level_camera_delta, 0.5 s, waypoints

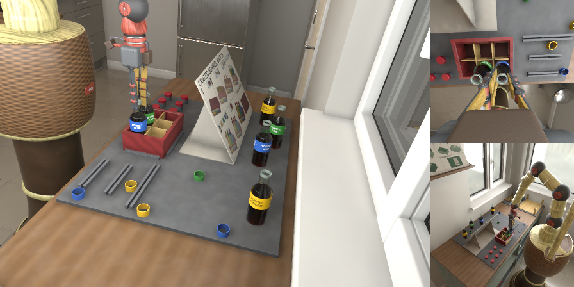R -202 465 958, 1 100 -1, -23 -1 -97, 25. Base. Camera 649, 5 53 85, 100 -9 0

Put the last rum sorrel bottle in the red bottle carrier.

R500500500500500500519 B500500500
